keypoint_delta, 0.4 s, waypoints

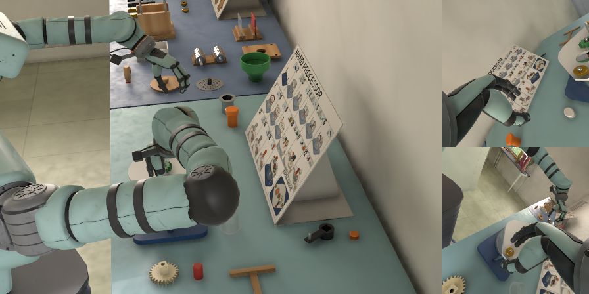R -169 876 1230, -7 100 -3, -34 1 94, 38, tips 13 14 105, 20 65 105, 5 64 105. L -156 876 1627, 24 97 -10, -89 26 37, 38, tips 13 -14 104, 20 -64 105, 5 -65 105. Base. Camera 1082, -2 55 84, 100 4 0

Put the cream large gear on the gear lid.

R522588428453494489469493503t500500500i500500500m500501500 L500500499505498499497501503t501500500i500500500 B500500500
